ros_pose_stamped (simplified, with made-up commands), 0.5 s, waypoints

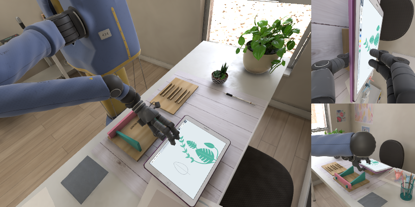R 759 -245 88, 81 5 -58, 58 3 82, 39, tips 0 -36 177, 15 26 178, -15 26 178. Base. Camera 1013 -506 698, -53 45 -72, 73 67 -12
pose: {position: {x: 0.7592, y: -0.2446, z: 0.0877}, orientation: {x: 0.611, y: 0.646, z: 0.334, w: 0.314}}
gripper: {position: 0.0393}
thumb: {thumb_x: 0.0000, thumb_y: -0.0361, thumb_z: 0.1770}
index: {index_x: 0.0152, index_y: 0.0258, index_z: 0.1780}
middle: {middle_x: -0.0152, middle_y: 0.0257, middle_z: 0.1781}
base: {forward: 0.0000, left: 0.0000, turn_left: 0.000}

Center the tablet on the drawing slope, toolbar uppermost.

pose: {position: {x: 0.7592, y: -0.2446, z: 0.0897}, orientation: {x: 0.611, y: 0.646, z: 0.333, w: 0.313}}
gripper: {position: 0.0182}
thumb: {thumb_x: 0.0000, thumb_y: -0.0337, thumb_z: 0.1770}
index: {index_x: 0.0152, index_y: 0.0163, index_z: 0.1781}
middle: {middle_x: -0.0152, middle_y: 0.0162, middle_z: 0.1781}
base: {forward: 0.0001, left: 0.0003, turn_left: 0.000}
